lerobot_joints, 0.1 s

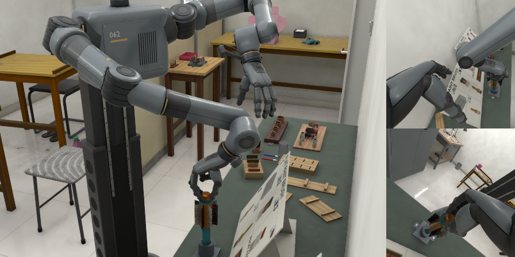R joints 73 9 -85 57 96 -104 -153, 509 -9 224, 0 0 -100, -81 -58 0, 20, tips 17 28 123, 25 65 124, 6 65 124, -13 41 58. L joints 61 100 -65 126 -99 42 -137, 472 193 434, -3 -16 -99, -98 18 0, 96, tips 17 13 122, 29 -106 123, 6 -107 125, -18 -107 121. Torso joints 870. Base. Camera 1329 -672 885, -73 55 -39, 61 79 -1
{"right_j1.pos": 73.0, "right_j2.pos": 9.4, "right_j3.pos": -85.2, "right_j4.pos": 56.9, "right_j5.pos": 96.1, "right_j6.pos": -104.2, "right_j7.pos": -153.4, "right_grip.pos": 21, "right_thumb_x.pos": 16.7, "right_thumb_y.pos": 28.4, "right_thumb_z.pos": 123.3, "right_index_x.pos": 25.1, "right_index_y.pos": 64.5, "right_index_z.pos": 124.4, "right_middle_x.pos": 5.6, "right_middle_y.pos": 65.4, "right_middle_z.pos": 124.2, "right_ring_x.pos": -13.4, "right_ring_y.pos": 41.2, "right_ring_z.pos": 57.9, "left_j1.pos": 61.1, "left_j2.pos": 100.4, "left_j3.pos": -64.7, "left_j4.pos": 126.4, "left_j5.pos": -99.1, "left_j6.pos": 42.5, "left_j7.pos": -136.9, "left_grip.pos": 100, "left_thumb_x.pos": 16.9, "left_thumb_y.pos": 12.6, "left_thumb_z.pos": 122.0, "left_index_x.pos": 29.1, "left_index_y.pos": -106.0, "left_index_z.pos": 123.5, "left_middle_x.pos": 5.6, "left_middle_y.pos": -106.9, "left_middle_z.pos": 124.6, "left_ring_x.pos": -18.0, "left_ring_y.pos": -107.0, "left_ring_z.pos": 121.0, "t1.pos": 869.5, "forward.pos": 0.0, "left.pos": 0.0, "turn_left.pos": 0.0}

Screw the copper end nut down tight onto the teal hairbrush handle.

{"right_j1.pos": 71.1, "right_j2.pos": 12.1, "right_j3.pos": -80.0, "right_j4.pos": 54.3, "right_j5.pos": 103.0, "right_j6.pos": -100.2, "right_j7.pos": -136.0, "right_grip.pos": 5, "right_thumb_x.pos": 18.0, "right_thumb_y.pos": 40.1, "right_thumb_z.pos": 120.2, "right_index_x.pos": 24.2, "right_index_y.pos": 58.2, "right_index_z.pos": 122.7, "right_middle_x.pos": 5.6, "right_middle_y.pos": 58.9, "right_middle_z.pos": 121.6, "right_ring_x.pos": -13.3, "right_ring_y.pos": 41.4, "right_ring_z.pos": 57.5, "left_j1.pos": 61.1, "left_j2.pos": 100.3, "left_j3.pos": -64.7, "left_j4.pos": 126.4, "left_j5.pos": -99.2, "left_j6.pos": 42.5, "left_j7.pos": -136.8, "left_grip.pos": 100, "left_thumb_x.pos": 16.8, "left_thumb_y.pos": 12.6, "left_thumb_z.pos": 122.0, "left_index_x.pos": 29.1, "left_index_y.pos": -105.9, "left_index_z.pos": 123.5, "left_middle_x.pos": 5.6, "left_middle_y.pos": -106.9, "left_middle_z.pos": 124.6, "left_ring_x.pos": -18.0, "left_ring_y.pos": -107.0, "left_ring_z.pos": 121.0, "t1.pos": 869.8, "forward.pos": 0.0, "left.pos": 0.0, "turn_left.pos": 0.0}
